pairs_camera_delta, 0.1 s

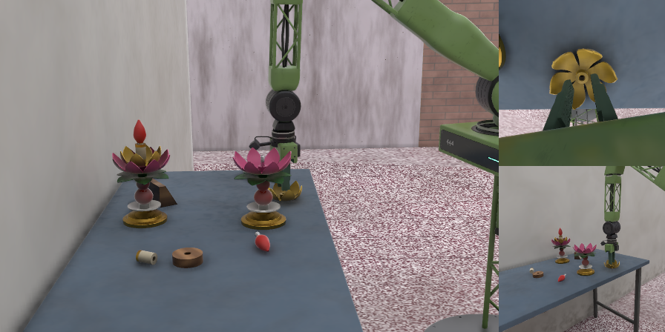R 97 64 1830, 2 96 27, -24 -25 94, 31. Base. Camera 1333, -2 -97 -26

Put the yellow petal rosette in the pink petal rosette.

position x=+0 y=+18 z=+5 rotation rx=+0.1 ry=+0.4 rz=+0.2 grip=-1 | base forward=+0 left=+0 turn_left=+0.0
